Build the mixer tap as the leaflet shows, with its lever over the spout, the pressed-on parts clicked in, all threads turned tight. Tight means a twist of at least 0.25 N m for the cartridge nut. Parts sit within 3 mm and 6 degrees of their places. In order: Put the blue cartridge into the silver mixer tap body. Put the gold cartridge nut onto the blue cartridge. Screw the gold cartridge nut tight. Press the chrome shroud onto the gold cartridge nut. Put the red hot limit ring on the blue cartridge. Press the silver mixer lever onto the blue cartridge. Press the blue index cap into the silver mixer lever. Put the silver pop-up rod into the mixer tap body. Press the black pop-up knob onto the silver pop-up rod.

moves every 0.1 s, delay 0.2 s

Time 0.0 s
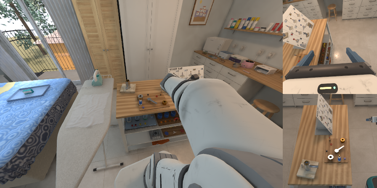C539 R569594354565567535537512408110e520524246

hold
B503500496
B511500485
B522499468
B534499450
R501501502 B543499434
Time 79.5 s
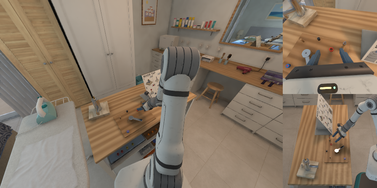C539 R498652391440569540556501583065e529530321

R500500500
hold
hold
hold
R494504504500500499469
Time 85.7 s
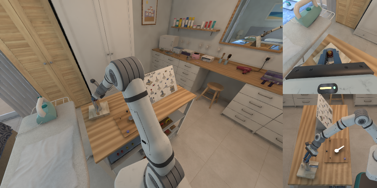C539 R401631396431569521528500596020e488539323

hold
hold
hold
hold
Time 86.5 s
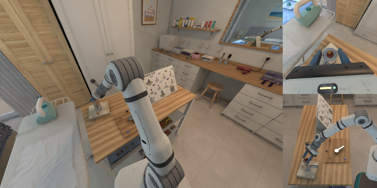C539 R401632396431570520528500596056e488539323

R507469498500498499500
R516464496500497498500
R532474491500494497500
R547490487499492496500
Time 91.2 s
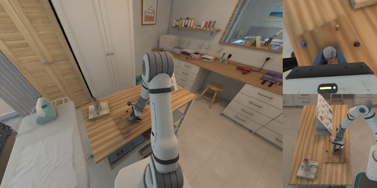C539 R478667370452587487475500597041e514536331

R496472501500501500500
R490459503500504500500
R479453507500508500500
R469453510500511500500
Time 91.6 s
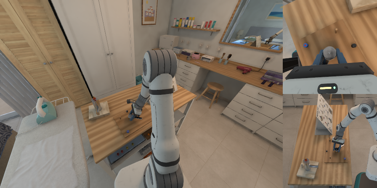C539 R476657370452587489477500597041e515532323

R461456512500514501500
R458457513500515501500
R457458513500516501500
R456460514500516500500
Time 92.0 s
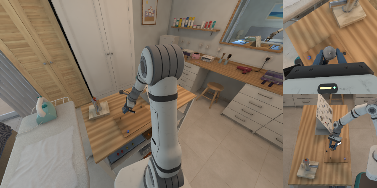C539 R464641374450587496492500600041e513527313

R454464515500517500500
R452467516500518500500
R450473516500519501500
R447479517500520501500
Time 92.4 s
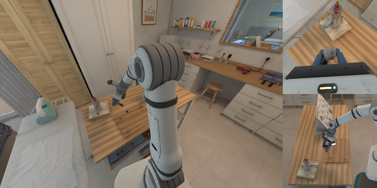C539 R446626380451587507515500599041e510525305

R446486517500521500500
R446492517500521500500
R450498515500519500500
R457504513500517501500
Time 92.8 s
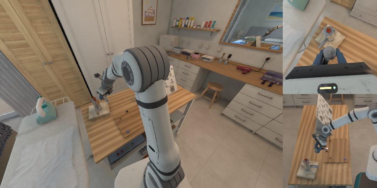C539 R425618386455587520541500591041e502527306

R470509510500512501500
R486512505
R497511501500502500500
hold
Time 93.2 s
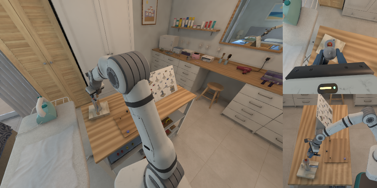C539 R409621391459587529559500581041e491532312

hold
R501500500
hold
hold
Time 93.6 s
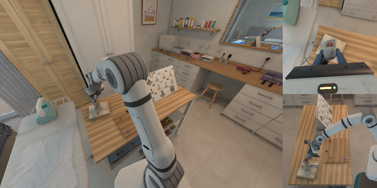C539 R409622391460587530559500580041e490533312

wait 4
R501500499
hold
hold
hold
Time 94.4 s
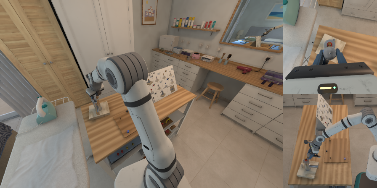C539 R409623391460587529559500580041e490533312

R493500505500501500500
R487500510500502500500
R482502513500503500500
R482504513
R488508508500502500500
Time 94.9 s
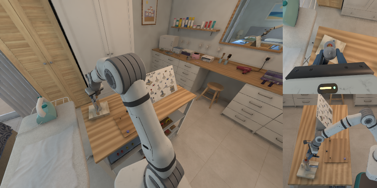C539 R406623393460587530561500579041e487535315

R495511504
R500510500
R501507499
R500504499
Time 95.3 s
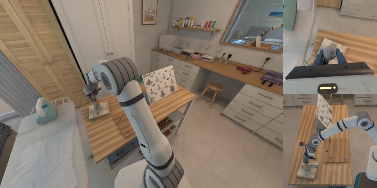C539 R402626396461587531563500578041e484538317

hold
hold
R501499500
hold
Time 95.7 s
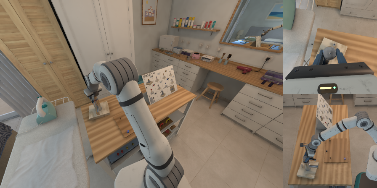C539 R402628396461587531563500578041e483538318

R500502500
R500507500
R500512500
R500514500
R500513500
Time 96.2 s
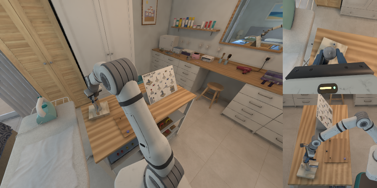C539 R402630396461587531563500578041e483538318

R500519500499500498500
R500520500
R500520500
hold
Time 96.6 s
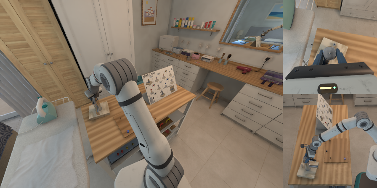C539 R401631397460586532563500578041e482539319

hold
R500514500498500498500
R500508500
R500503500
R500498500499500499500
R500497500
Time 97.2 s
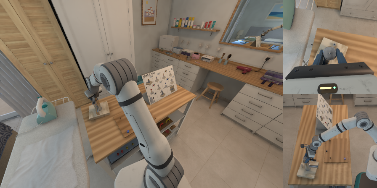C539 R402631397460586532563500578041e482539319

hold
hold
R500497500500500500515
hold
hold
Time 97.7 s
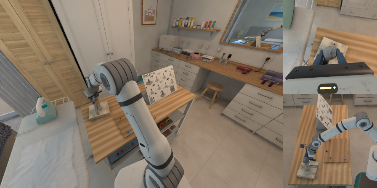C539 R402631396461587531563500578041e483539318

R501500499500500500500
hold
hold
R500494500
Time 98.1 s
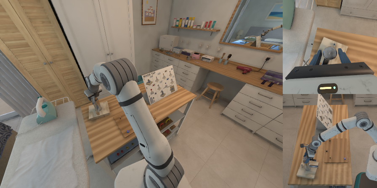C539 R402630396461587531563500578056e483539318

R500485500
R504473498501498501500
R512465493501495501500
R526469485501490502500
